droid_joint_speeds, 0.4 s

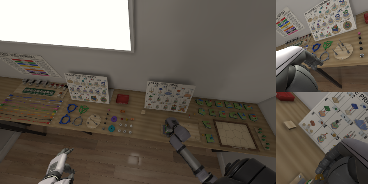R joints -33 10 109 -12 -43 34, 286 -350 104, 0 0 -100, 94 -34 0, 10, tips 15 35 124, 22 60 126, 5 60 125, -11 40 63, -27 38 57. L joints -19 19 133 11 -76 14, 369 319 271, 0 0 -100, -100 0 0, 96, tips 15 12 123, 26 -105 124, 5 -106 125, -16 -106 122, -40 -102 103. Torso joints 762. Base. Head -28 58. Camera 221 -32 961, 47 -25 -85, -47 -88 0

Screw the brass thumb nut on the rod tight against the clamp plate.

[0.42, -0.53, -0.32, -1.17, -1.09, 1.96, 1.00, 0.001, 0.005, -0.001, -0.003, -0.003, -0.001, 0.000, -0.004, 0.000, 0.000, 0.003, -0.012, 0.000, 0.000, -0.004, 0.00, 0.00, 0.00, 0.00, 0.00, 0.00, 0.00, 0.000, 0.000, 0.000, 0.000, 0.000, 0.000, 0.000, 0.000, 0.000, 0.000, 0.000, 0.000, 0.000, 0.000, 0.000, 0.000, 0.000, 0.000, 0.000, 0.00, 0.00]
